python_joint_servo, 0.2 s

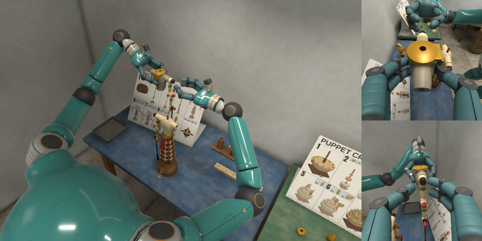R joints 89 43 -31 87 125 -45 45, 568 72 435, 5 100 1, 100 -5 0, 22, tips 0 -20 145, 12 19 147, -12 19 147. L joints 89 55 -6 71 -67 102 -135, 571 187 411, 1 -87 -50, -100 -1 -1, 34, tips 0 26 145, 12 -26 146, -12 -24 146. Torso joints 403. Base. Camera -80 -380 991, 60 41 -69, 60 -80 4
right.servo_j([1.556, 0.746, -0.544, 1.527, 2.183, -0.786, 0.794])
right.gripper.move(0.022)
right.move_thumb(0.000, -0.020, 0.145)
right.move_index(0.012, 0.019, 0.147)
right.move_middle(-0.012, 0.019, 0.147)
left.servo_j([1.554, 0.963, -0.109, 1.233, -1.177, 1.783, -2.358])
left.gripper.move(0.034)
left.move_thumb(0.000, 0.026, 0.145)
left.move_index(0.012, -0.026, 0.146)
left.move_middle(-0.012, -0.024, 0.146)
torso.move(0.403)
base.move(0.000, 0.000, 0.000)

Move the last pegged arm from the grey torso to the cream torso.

right.servo_j([1.567, 0.736, -0.554, 1.518, 2.172, -0.783, 0.794])
right.gripper.move(0.023)
right.move_thumb(0.000, -0.021, 0.145)
right.move_middle(-0.012, 0.019, 0.146)
left.gripper.move(0.019)
left.move_thumb(0.000, 0.010, 0.140)
left.move_index(0.012, -0.014, 0.143)
left.move_middle(-0.012, -0.013, 0.143)
